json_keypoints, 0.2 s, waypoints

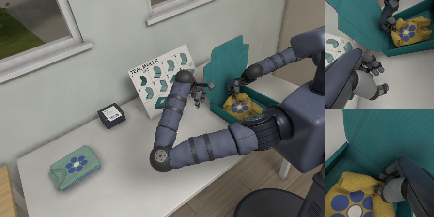R 511 -25 70, -1 0 -100, 98 17 -1, 0, tips 18 43 123, 22 57 127, 2 55 125, -12 46 119, -27 50 109. L 419 244 212, 0 0 -100, -61 79 0, 26, tips 15 -26 125, 21 -68 125, 4 -68 125, -13 -67 122, -27 -69 109. Base. Camera -322 664 902, 74 -24 -63, -41 -90 -14
{"right": {"points": [512.6, -25.2, 190.1, 501.6, -26.6, 70.2, 521.3, -23.1, 70.0], "thumb": [17.7, 42.7, 123.1], "index": [22.5, 57.5, 126.9], "middle": [2.4, 55.2, 125.2], "ring": [-11.6, 46.4, 119.3], "little": [-27.3, 50.1, 108.7]}, "left": {"points": [418.4, 243.4, 332.1, 404.5, 262.2, 212.1, 432.9, 225.5, 212.1], "thumb": [15.3, -26.2, 124.7], "index": [20.8, -67.5, 125.3], "middle": [4.1, -67.7, 125.1], "ring": [-12.8, -67.4, 121.9], "little": [-27.4, -69.4, 109.4]}, "base": [0.0, 0.0, 0.000]}

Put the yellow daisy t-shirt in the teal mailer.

{"right": {"points": [512.8, -24.1, 190.9, 500.6, -26.5, 71.1, 520.3, -23.0, 70.8], "thumb": [18.7, 68.7, 109.1], "index": [19.5, 38.5, 117.9], "middle": [4.4, 49.2, 121.2], "ring": [-12.6, 51.4, 120.3], "little": [-28.3, 55.1, 109.7]}, "left": {"points": [418.5, 243.4, 332.1, 404.6, 262.1, 212.1, 432.8, 225.7, 212.0], "thumb": [15.3, -26.4, 124.7], "index": [20.7, -68.1, 125.5], "middle": [4.1, -67.5, 125.0], "little": [-27.3, -69.5, 109.3]}}
